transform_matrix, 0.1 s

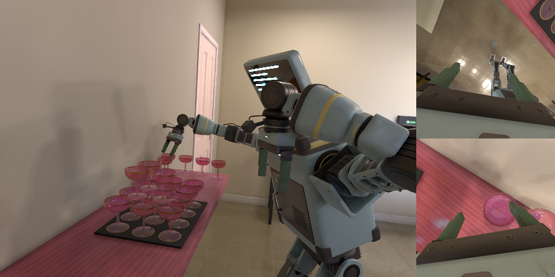R 516 -630 141, 41 16 -90, 35 -94 -1, 101. L 325 317 272, 0 0 -100, 0 -100 0, 110. Base. Camera 641 947 465, -22 -96 -14, -98 21 6
right matrix: 0.844 0.347 0.409 0.516 0.308 -0.938 0.160 -0.630 0.439 -0.009 -0.898 0.141; gripper: 0.101
left matrix: 1.000 0.001 0.001 0.325 0.001 -1.000 -0.001 0.317 0.001 0.001 -1.000 0.272; gripper: 0.110
base: 0.000 0.000 0.000

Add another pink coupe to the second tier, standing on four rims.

right matrix: 0.844 0.346 0.410 0.514 0.309 -0.938 0.155 -0.659 0.438 -0.005 -0.899 0.134
left matrix: 1.000 0.001 0.001 0.325 0.001 -1.000 0.000 0.317 0.001 0.000 -1.000 0.272
